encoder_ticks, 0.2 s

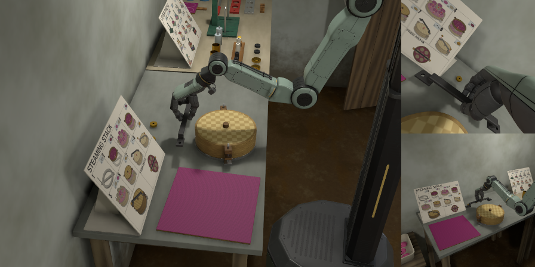R joints -11 16 99 -1 -77 1, 665 126 112, 1 0 -100, 99 16 1, 16, tips 20 37 148, 31 72 150, 8 72 149, -13 49 72. Torso joints 698. Base. Camera 176 1644 1214, 22 -77 -60, -96 -27 0
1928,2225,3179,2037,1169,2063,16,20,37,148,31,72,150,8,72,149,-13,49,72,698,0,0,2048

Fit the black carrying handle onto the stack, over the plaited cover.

1932,2176,3296,2056,1092,2035,1,20,47,146,30,69,149,8,67,148,-13,50,69,698,0,0,2048
